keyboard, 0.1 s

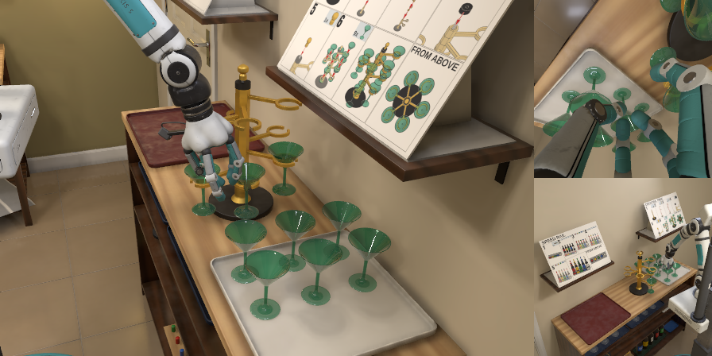R -71 533 947, 31 95 1, 92 -30 26, 13, tips 0 -6 146, 58 -19 147, 11 15 147, -11 15 147, -58 -19 147. Base. Camera 1587, 2 49 87, 100 -4 0

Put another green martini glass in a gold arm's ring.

> d1 f1 s3 k1 e3 l1
